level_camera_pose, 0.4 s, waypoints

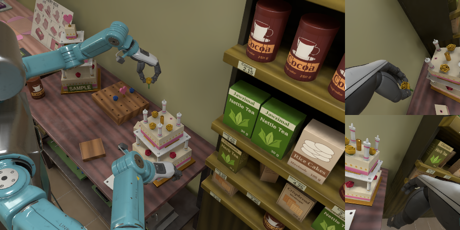R -15 815 564, -9 96 25, 96 1 29, 78, tips 15 0 124, 21 93 125, 4 93 125. L -72 699 950, 0 100 0, -98 0 -21, 17, tips 15 -31 124, 24 -63 125, 6 -63 125. Base. Camera 1007, 2 68 73, 100 -3 0
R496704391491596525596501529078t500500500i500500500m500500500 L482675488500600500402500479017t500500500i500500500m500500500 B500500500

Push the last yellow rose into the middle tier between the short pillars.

R496704391491596525596501530078m500499500 L498664466500600500400500496002t503477492i498511496m499511496
